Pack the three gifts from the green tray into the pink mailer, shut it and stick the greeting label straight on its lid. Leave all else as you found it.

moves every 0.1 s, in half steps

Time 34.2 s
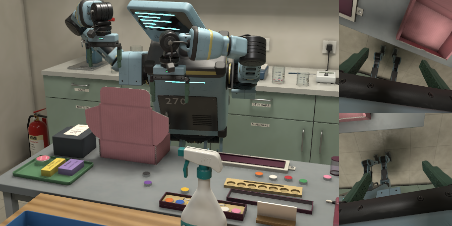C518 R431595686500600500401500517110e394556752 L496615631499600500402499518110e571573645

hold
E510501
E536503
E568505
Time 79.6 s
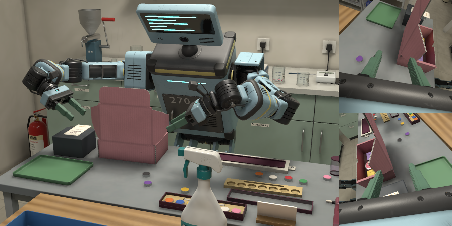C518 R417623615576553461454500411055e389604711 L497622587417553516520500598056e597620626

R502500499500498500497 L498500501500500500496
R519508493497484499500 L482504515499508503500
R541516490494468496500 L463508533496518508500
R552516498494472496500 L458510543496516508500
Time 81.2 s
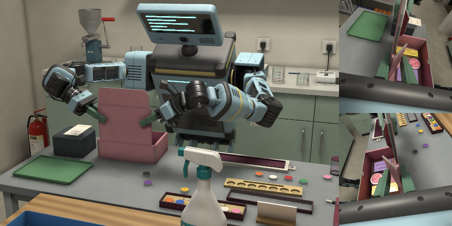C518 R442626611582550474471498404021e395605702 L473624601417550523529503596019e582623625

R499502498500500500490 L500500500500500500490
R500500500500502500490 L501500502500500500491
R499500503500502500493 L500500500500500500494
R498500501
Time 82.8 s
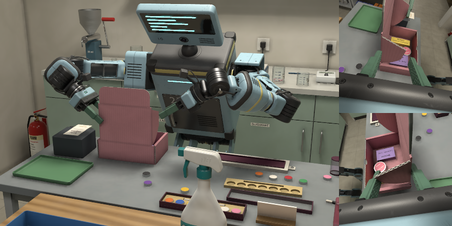C518 R440628619572564475471497405060e392600708 L492615606420556522528504596058e598619626

R504508518473500508500 L523406534493498479500e499418498
R506512521465500510500 L498414535490498472500
R506514521464500511495 L469424537488498466500
R505516519464498511500 L438446533487498464500
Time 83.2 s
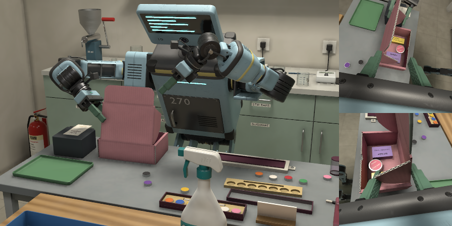C518 R442631623567562459472470409060e386602718 L490597613433573515528505596058e591600626

R502520518464498511500 L418472527488498462500
R504520518464500511500 L406490523487498464500
R504520516465500510500e485510546 L404496522488498468500e367434539
R502514512477498508500e491502529 L409498520489498470500e375442554
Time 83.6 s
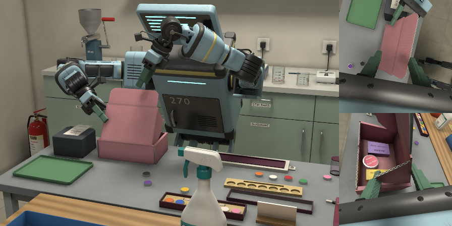C518 R443634626563554444475446420060e382605729 L470595618454589508528505596058e564584631

R499506504491498503500 L416498515489498474500
L432500512491500480500
R500502500 L464500507496500489500
hold
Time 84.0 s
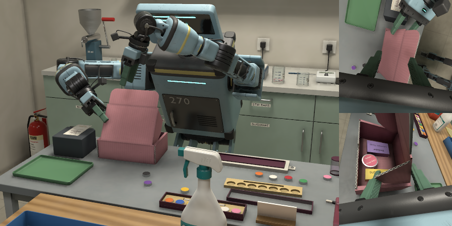C518 R443635627563553443476444421060e382605730 L459595621466594504529506596058e542577643

hold
hold
L498500501
L498502501
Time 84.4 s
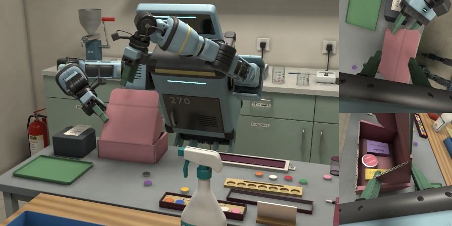C518 R443635627563553443476444421060e382606730 L459595621466594504528507596058e542577643

L501522504
L503548508498500501500
L505562515
L509562524
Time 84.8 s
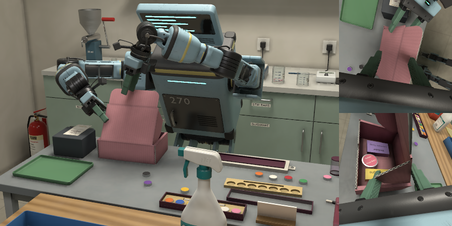C518 R443635627563553443476444421060e382606730 L459603622465594503528508596058e547582638

L509554526e532524476
L505548519e522520484
L503548509500500500500e516520486
L501548502
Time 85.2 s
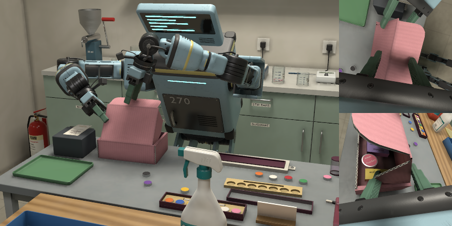C518 R443635627563553443476443421060e382606731 L461614627465594504528507596058e552587634

L497544492
L497540486500500500489
L496538484
L495538487
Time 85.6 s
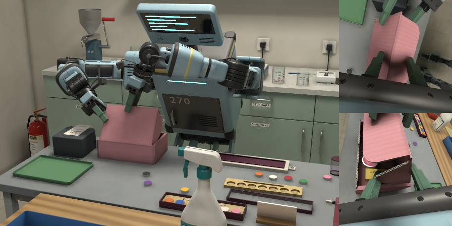C518 R442635626562553442475444421060e382605730 L460620626465593504528506596048e553591632

L497530491497500499500
R501500502502498499520
hold
hold
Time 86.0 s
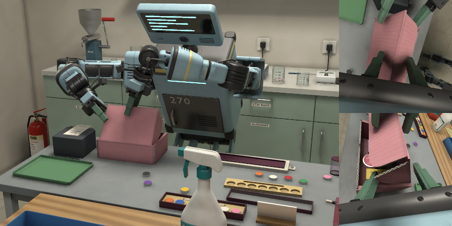C518 R443635627563553443475443421074e382606731 L460623625465594503529507596049e553593632

hold
R497500499
R482486515 L501512502492500503500
R462468535 L503518508482500504500
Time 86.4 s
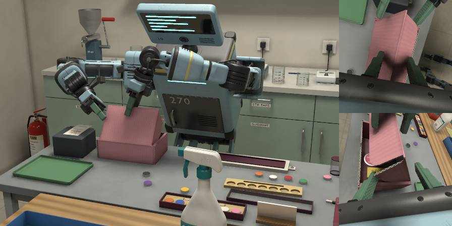C518 R440633629563553443476444421080e382605732 L460624626463593500528511595049e554593631

R446454549 L504522511477500506500
R437448557 L504524511477500506500
R436446557 L504524511477500506500e518494496
R441450553 L503524509477500506500e516488498
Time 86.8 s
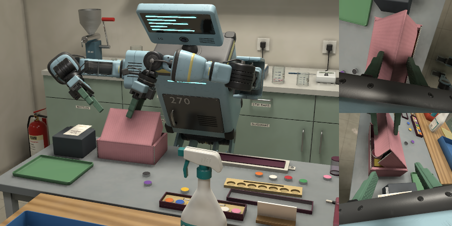C518 R429623640563553443476444421080e380605746 L461628629459590486527527592049e559592630

R460466536 L502516506482500504500e510494498
Le504502499
hold
L499502498
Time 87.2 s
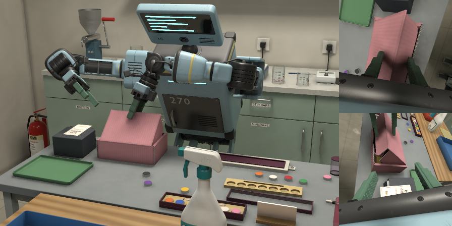C518 R424618644563553443476444421080e380605750 L462630630458588479527535590049e560592630

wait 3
R499502498
hold
R499502498
hold
hold
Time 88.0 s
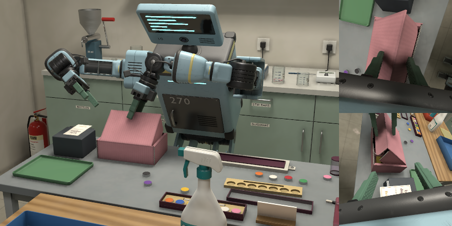C518 R424619644563553443476444421080e380605750 L462630630458588479527534590049e560592630

L502512499487500505490
L506522500477502508500
L508526504482502504500
L506526506496500501494
